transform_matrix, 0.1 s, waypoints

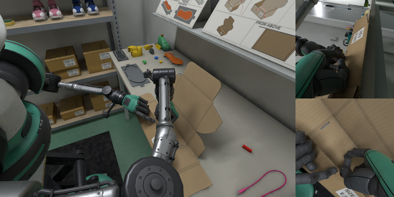R 472 -1 891, -57 -17 -80, 80 11 -59, 0, tips 33 78 95, 29 110 121, 5 41 64, -10 37 59, -22 38 54. L 481 91 864, 77 -34 -54, -1 85 -53, 0, tips 33 -79 93, 29 -110 121, 5 -41 64, -10 -38 59, -22 -38 54. Base. Camera 305 -367 1371, 27 72 -64, 92 -38 -4
right matrix: -0.188 0.798 -0.573 0.472 0.979 0.106 -0.174 -0.001 -0.078 -0.593 -0.801 0.891; gripper: 0.000; thumb: 0.033 0.078 0.095; index: 0.029 0.110 0.121; middle: 0.005 0.041 0.064; ring: -0.010 0.037 0.059; little: -0.022 0.038 0.054
left matrix: -0.636 -0.005 0.772 0.481 -0.415 0.846 -0.336 0.091 -0.651 -0.534 -0.540 0.864; gripper: 0.000; thumb: 0.033 -0.079 0.093; index: 0.029 -0.110 0.121; middle: 0.005 -0.041 0.064; ring: -0.010 -0.038 0.059; little: -0.022 -0.038 0.054
base: 0.000 0.000 0.000

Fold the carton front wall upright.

right matrix: -0.197 0.780 -0.594 0.472 0.977 0.107 -0.183 0.000 -0.079 -0.616 -0.784 0.885; thumb: 0.033 0.078 0.094; index: 0.031 0.110 0.121; middle: 0.005 0.040 0.065
left matrix: -0.672 0.007 0.741 0.479 -0.354 0.876 -0.329 0.091 -0.651 -0.483 -0.586 0.866; thumb: 0.034 -0.071 0.100; index: 0.030 -0.101 0.125; middle: 0.005 -0.040 0.064; little: -0.021 -0.038 0.054
